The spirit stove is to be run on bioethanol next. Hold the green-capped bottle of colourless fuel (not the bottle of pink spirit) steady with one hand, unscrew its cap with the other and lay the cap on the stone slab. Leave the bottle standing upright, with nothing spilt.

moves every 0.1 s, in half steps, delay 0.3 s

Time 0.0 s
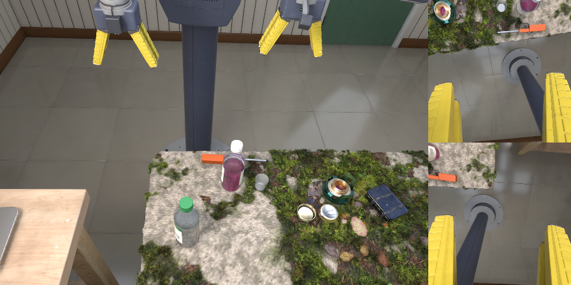C549 R447622423500600500400500501110e367564456 L551615430500600500400500501110e629578460

hold
R503512489495496497500
R510532470486490494500
R516548452478484489500
R517558443474482489500
R518562439472480487500
R520564436469478486500
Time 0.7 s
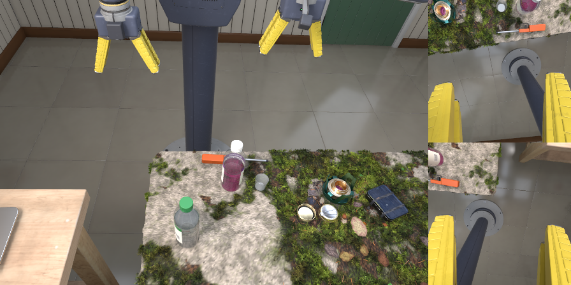C549 R448627419503600494400503496110e366566456 L551615430500600500400500501110e629578460

R520564436469478486500
R520564438469480486500
R520562438469480486500
R520562438469480486500
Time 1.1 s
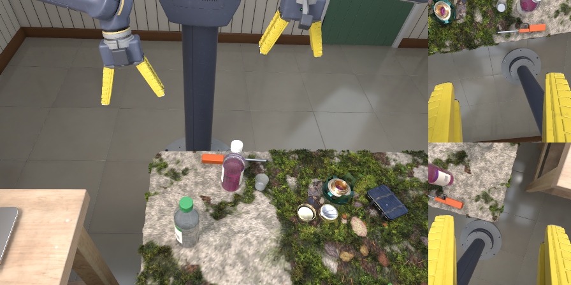C549 R452640405515596475403510480110e364578454 L551615430500600500400500501110e629578460

R520562436469478486500
R520562436469478486500
R520562438469480486500
R522562438467480486500
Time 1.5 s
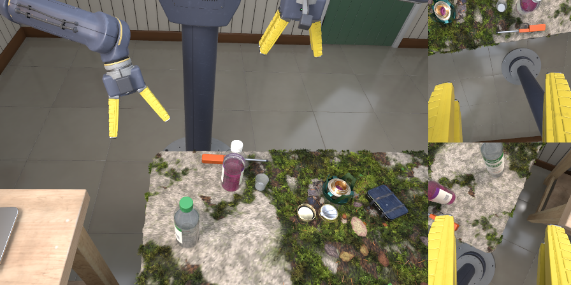C549 R456654392528587459408513463110e362593454 L551615430500600500400500501110e629578460

R525562439467480486500
R527560439469480486500
R531558440469478486500
R535556440469478486500
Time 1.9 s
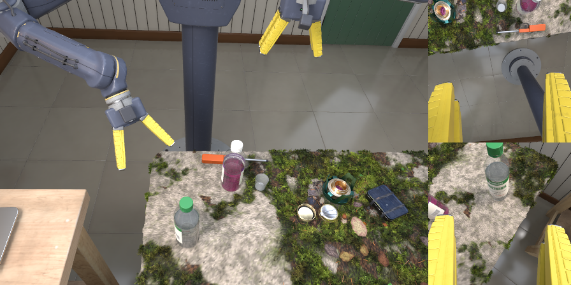C549 R461667379543573447416511446110e362609454 L551615430500600500400500501110e629578460

R536550442471482485500
R538542448473484487500e545536481
R536532459479486491500
R535524468486492495500
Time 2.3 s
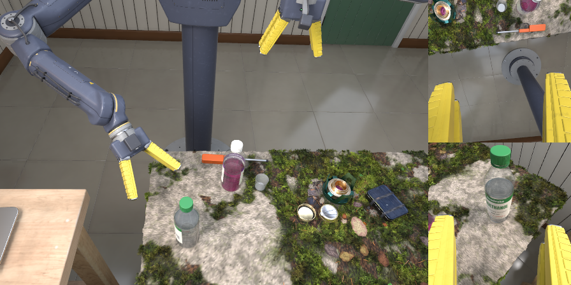C549 R467678367557558442426506433110e367624454 L551615430500600500400500501110e629578460

R523516479493498498500
hold
hold
hold
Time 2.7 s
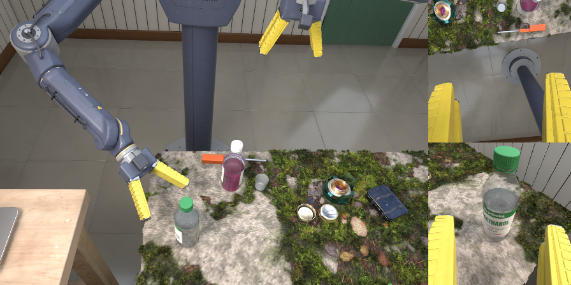C549 R475686358566545440433500426110e377629449 L551615430500600500400500501110e629577460

R503502495
R518510483
R536520471
R546526462
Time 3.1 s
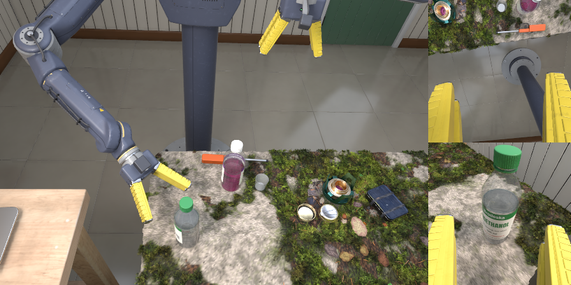C549 R476687357567544440433500426110e379630449 L551615430500600500400500501110e629578460

R549530459500500500500
R546526462
R537522469500500500484
R525516477
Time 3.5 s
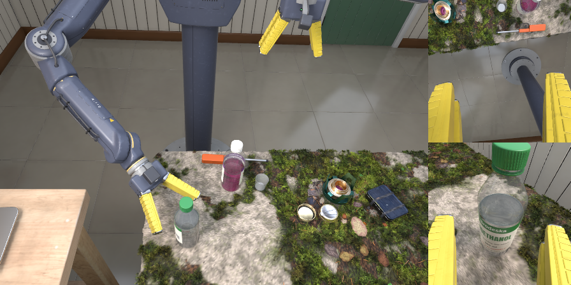C549 R484691350567544440433500425110e388629444 L551615430500600500400500501110e629578460

R518510483
R508506492
hold
R499500498
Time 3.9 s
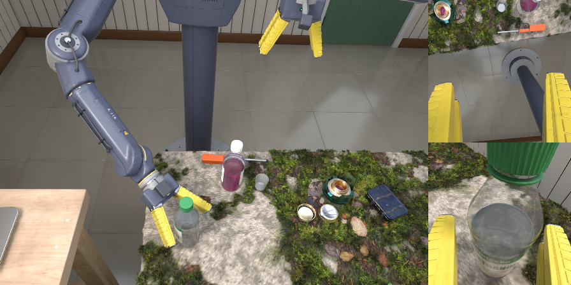C549 R491696344567544440434500425104e403627438 L551615430500600500400500501110e629577459

R500500500500500500460
R500500500500500500460
R500500500500500500460
R500500500500500500460
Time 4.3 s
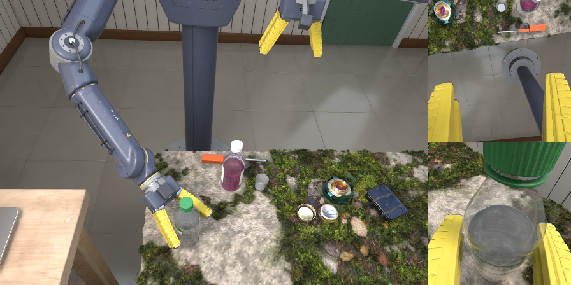C549 R492696343567544440434500425092e406626437 L551615430500600500400500501110e629578460

R500500500500500500460
R500500500500500500490
R499498498500500500490 L496502495500500500460
R499496498499500502490 L482508472500496500460
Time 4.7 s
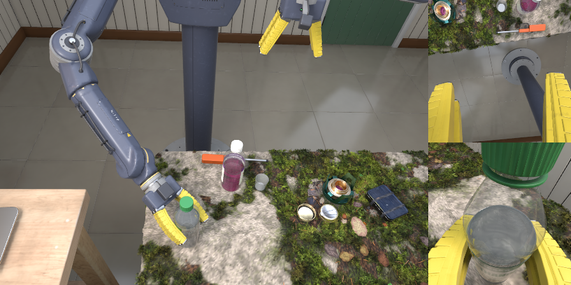C549 R492696343567544440434500425061e406626437 L551615430500600500400500501110e629578460

R500492500 L465516448500490500460
R498488501 L453522426500486500500
R500484500 L445524415498486501460
R502482501 L442526412498484501466
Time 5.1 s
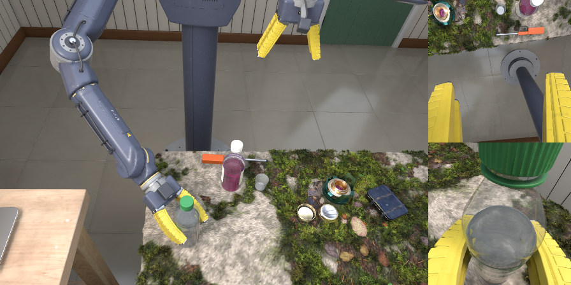C549 R492696343567544440434499425059e406626437 L548616426500600501400500499109e627578458

R504480501 L442526410498484501500
R505478503 L442526412498484501500e427516447
R509478504 L442526412498484501500e426518450
R514482505 L442526410498484501500e423516453
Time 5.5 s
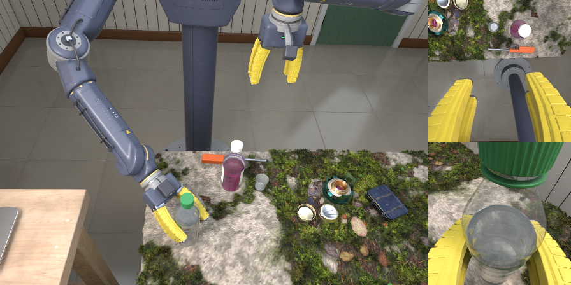C549 R492693343567544440434499425059e404625437 L536622408500600501401500487071e615579446

R516484504 L442526410496484499500e418514458
R518488505 L442526412496484499500e417512461
R516492506 L442526410498484501500e411512464
R516494504 L442526410498486501500e405514466
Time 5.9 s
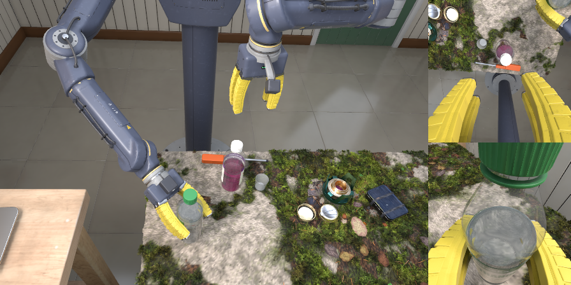C549 R494689344567544440434499425059e403624437 L524627389500600502403500476062e598582435

R516496504 L442526410496486501500
R516498506 L442528412496484499500
R514498506 L445534415496484499500
R511498503 L450540425496486499500
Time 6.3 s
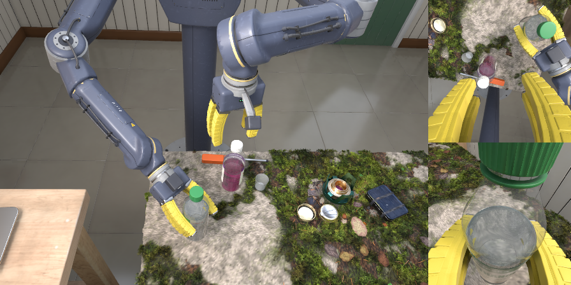C549 R498687345567544440434499425059e404626437 L511633370500600502406500465062e578585427

R509498504 L463544440498488501500
R509498504 L477544463498490501500
R507498502 L489540484496492499500
R505500503 L498524494
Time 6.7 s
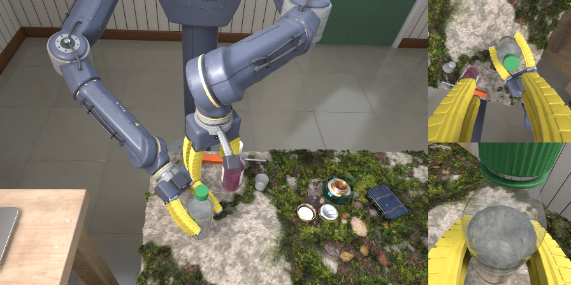C549 R501687346567544440434499425059e405628438 L500641353500600501411501455062e552588424

R502500501
hold
hold
L502520501500506500500
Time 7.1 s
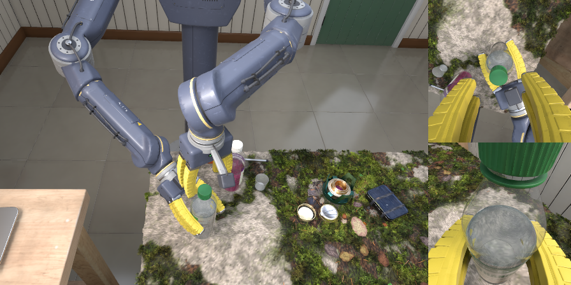C549 R502687346567544440434499425059e405629438 L498647350500600500413500451062e543592423

L501542504500514500500
L502550501500516500500
L502540499500512500500
L501530502500508500500
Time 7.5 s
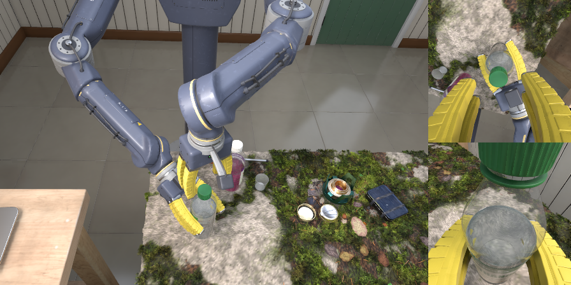C549 R502687346567544440434499425059e406629438 L498650350500600500411500454062e544593423

L500522500
L500512500500502500500
hold
hold
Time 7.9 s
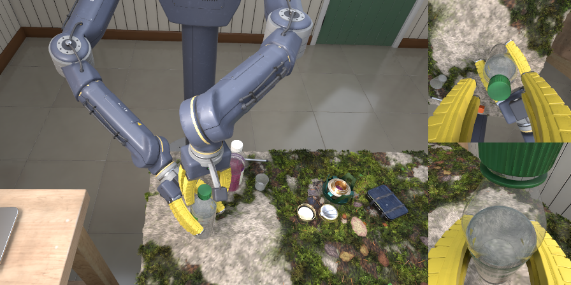C549 R502687346567544440434499425059e406629438 L498659350500600500408500461062e545598423

L500498500500500500460
L500498500500500500460
L500500500500500500460
R500498500 L500500500500500500460
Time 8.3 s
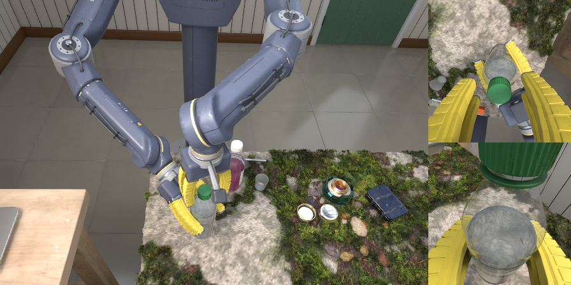C549 R502687346567544440434499425059e406629438 L498660351500600500408500462062e544599423

L500500500500500500460
L500500500500500500466
hold
hold
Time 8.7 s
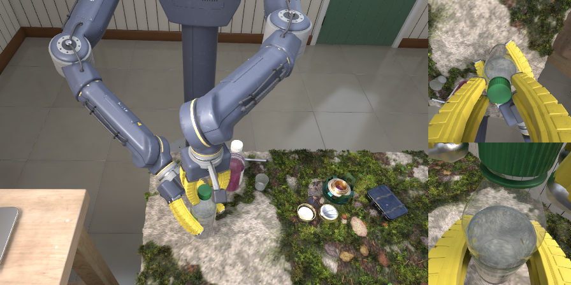C549 R502687346567544440434499425059e406629438 L498659350500600500408500462027e544599423

R498498501502500499500 L501500502500496500500
L501500502500478500500
L500500500500454500500e502512499
L500500500500428500500
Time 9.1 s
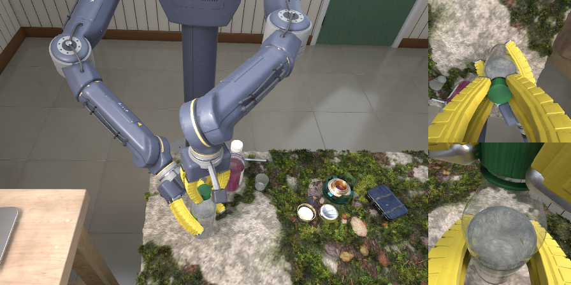C549 R502687346567544440433499425059e406630438 L498659350500600500408500461018e544599423

L500502500500406500500
L502500499500396500500
R500498500 L502500501500396500500
L502500501500396500500
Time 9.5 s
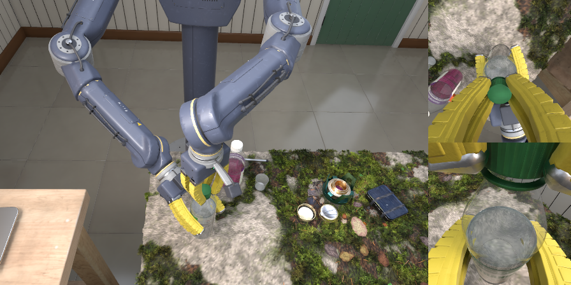C549 R502687346567544440434499425059e406629438 L498659350500600500431500428018e544601423

L501500502500396500500e498516501
L500500500500396500500
L500502500500396500500
L502500501499398498500
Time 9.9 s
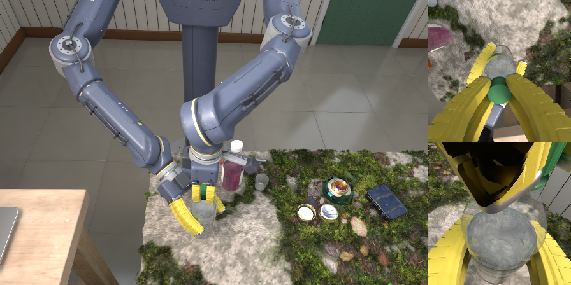C549 R502687346567544440433499425059e406630438 L498659350500600500502500400018e545602423

L501500502499398498500
L500500500500398500500
L500500500502400499500
L502500501502402499500
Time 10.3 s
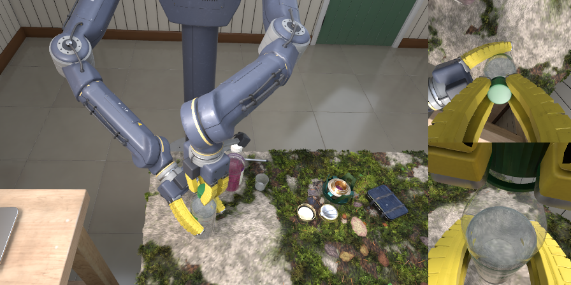C549 R502687346567544440433499425059e406630438 L498659350500600500571500429018e544605423

L501500502499402498500e502498499
L502500501499402498500
L500500500502402499500e498496501
L500500500502400499500e496498499
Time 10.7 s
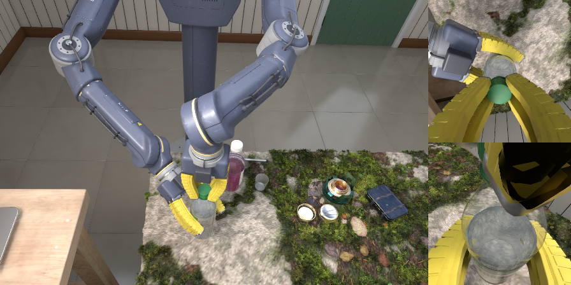C549 R502687346567544440433499425059e406629438 L498659350499600500600501497018e544607424

L501500502502402499500e498498501
L501500502502402499500e500498500
L502500501502402499500
L500500500502402499500
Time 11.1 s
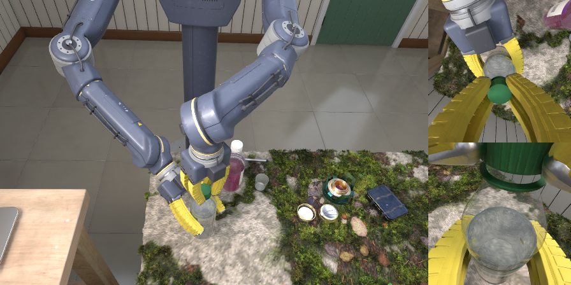C549 R502687346567544440433500425059e406629438 L498659350500600500576500565018e544606424

L501500502500402500500e498500501
L501500502500402500500e502494499
L501500502500402500500e500496500
L500500500502402499500e498498501
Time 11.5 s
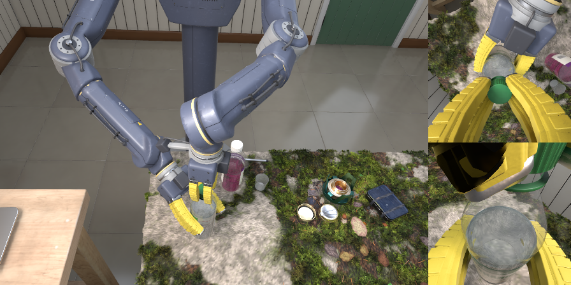C549 R502687346567544440433500425059e406629438 L498659350500600500512500599018e543607424

L500500500502402499500e498500501
L502500499500404500500
L501500502500410500500e504498499
L501498502500428500500
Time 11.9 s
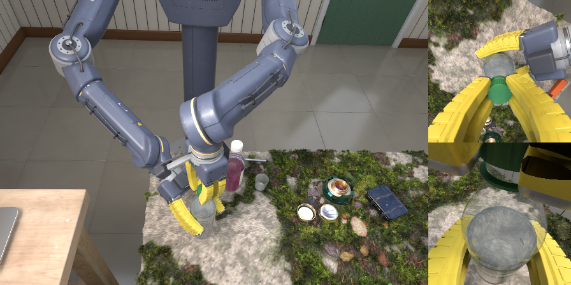C549 R502687346567544440433500425059e406630438 L498659350500600500442500582018e544606424

L500490500500460500500
L500486500
hold
L500498500500500500500
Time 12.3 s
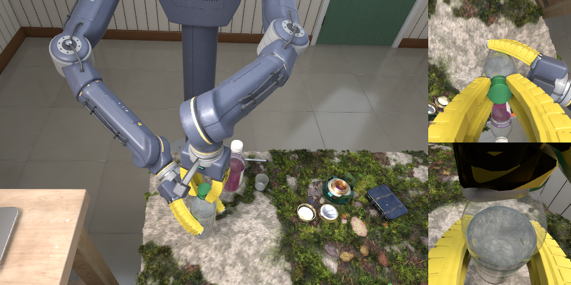C549 R502687346567544440433499425059e406630438 L498658351500600500406500535018e544606424

hold
hold
L501492502
L501484502
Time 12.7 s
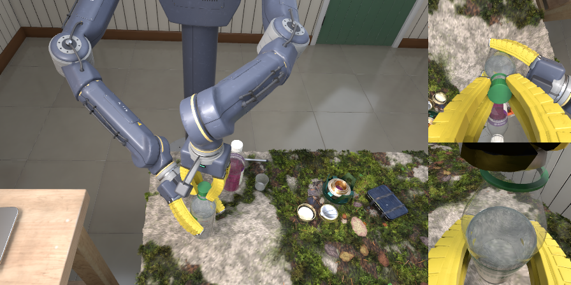C549 R502687346567544440433500425059e406629438 L498657350500600500406500533018e544605424

R496500501 L500480500
R491498498 L504482499
R489498497 L525490501
R487498497 L551500505
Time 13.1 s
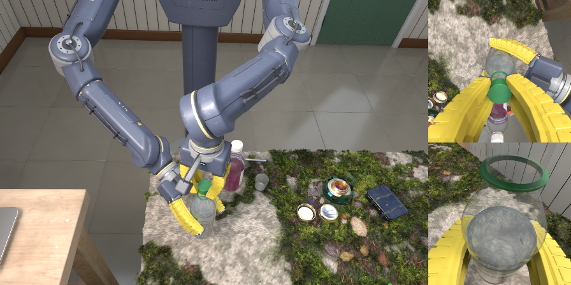C549 R502687346567544440433500425059e406629438 L498654351500600500406500533018e544604423

R487500497 L579510507
R482502497 L594518509
R480502495 L601528512
R479504493 L596540511
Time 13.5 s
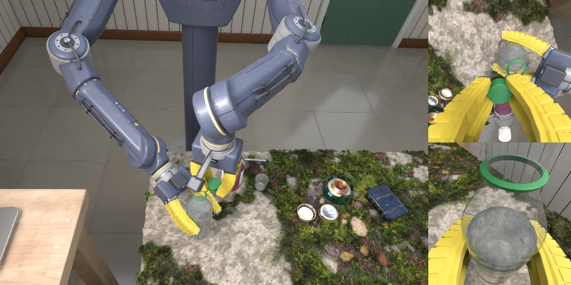C549 R500687345567544440433500425059e405628438 L504653351500600499406500533018e550603423

R479508493 L588554509
R482508495 L579570507
R484510496 L562582506
R487514497 L549592505
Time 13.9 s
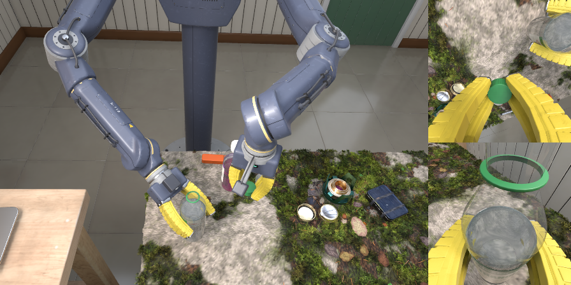C549 R495689344567544440433500425059e403625437 L527660353500600500406500533018e570608426

R491516498 L534600503
R496514499 L521602502
R498512501 L509604502
R498512501 L504604501
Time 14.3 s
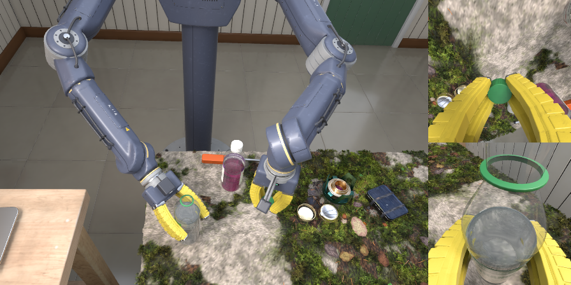C549 R492691343567544440433500425059e404624437 L540679354500600500406500533018e580619430

R500510500 L502594499
R500508500 L500580500
R500506500 L498560501
R498506501 L498542501
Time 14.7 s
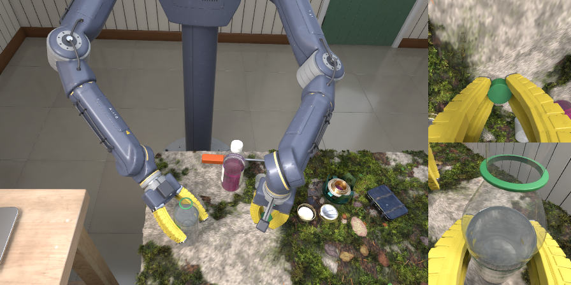C549 R492694343567544440433500425059e405625437 L542701354500600501406500533018e577631432

R498504501 L499526498
L500514500
R500500500 L500504500
hold
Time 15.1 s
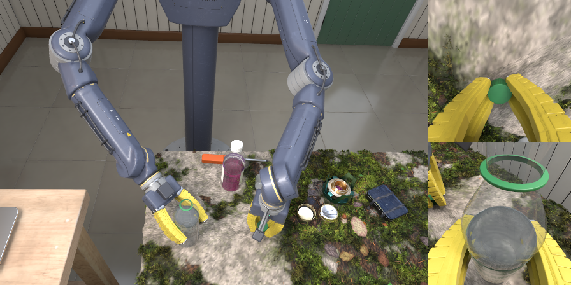C549 R492696343567544440433500425059e406626437 L542713354500600500406500533018e572638434

L500502500
hold
R500502500500500500536 L500502500500500500522
hold
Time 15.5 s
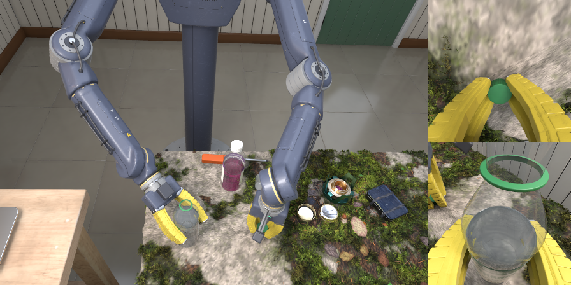C549 R492696343567544440433500425059e406626437 L542714354500600500406500533018e571639434

hold
hold
hold
hold
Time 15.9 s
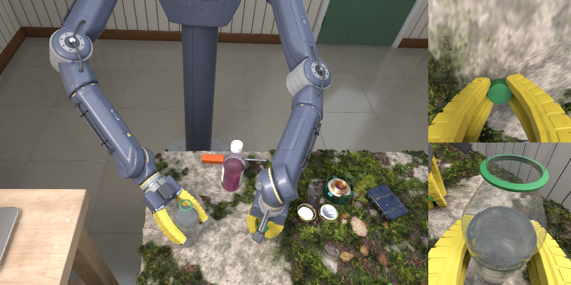C549 R492696343567544440433500425062e406626437 L542714354500600500406500533023e571639434

hold
hold
R498498501 L500500500
R487492512 L500482500
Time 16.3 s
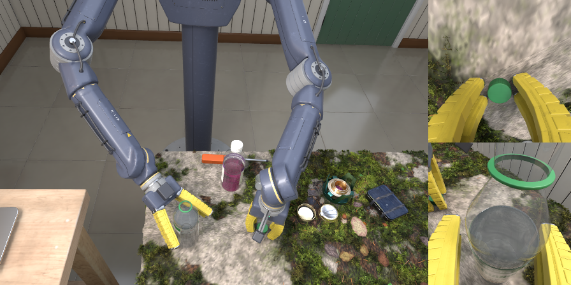C549 R492696343567544440433500425099e406626437 L542714354500600500406500533038e571639434

R473484524 L500460500
R458472536 L500434500
R452462544 L500420500
R446456546e409500538 L500422500
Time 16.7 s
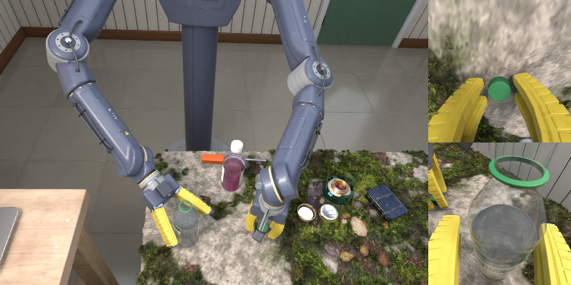C549 R490695345567544440433500426099e403627438 L542712354500600500406500533039e572638434

R449454547e416488536 L500430500e515468494
R455456541e429480530 L500446500e509476495
R464460535e444478524 L500458500
R472466526e459478518 L500478500
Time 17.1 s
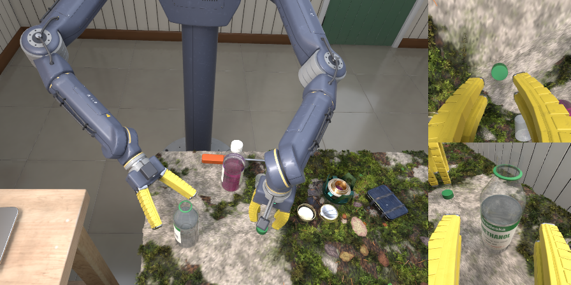C549 R481688353566544440433500426099e385629445 L542697354500600499406500533039e578631432

R481474520e470480512
R491486511e485488506
R497498503e496494501 L500500500
Re499498498
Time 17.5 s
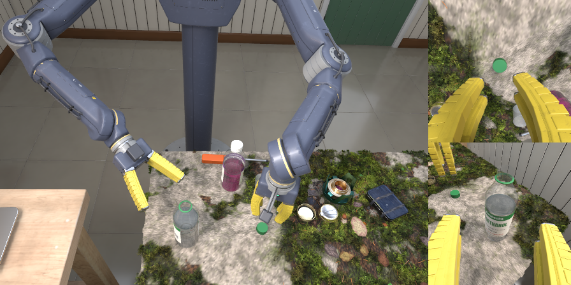C549 R472679361567544440433500426099e372626451 L542688354500600500406500533039e580627432

hold
hold
hold
hold
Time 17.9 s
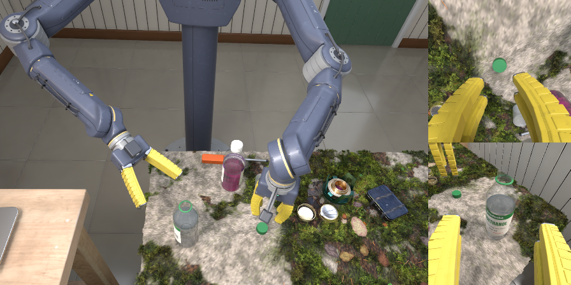C549 R471678362567544440433500425099e370625452 L542688354500600500406500533039e580627432

hold
hold
hold
hold
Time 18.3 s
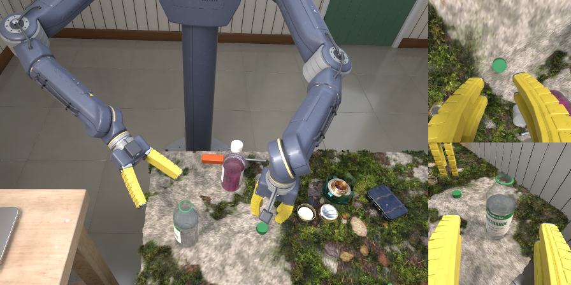C549 R471678362567544440433500425099e370625452 L542688354500600500406500533039e580627432

hold
hold
hold
hold
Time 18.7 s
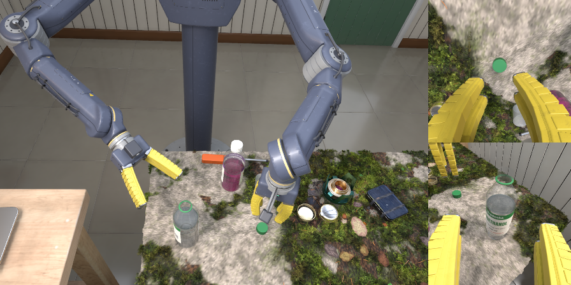C549 R471678362567544440433500425099e370625452 L542688354500600500406500533039e580627432

done
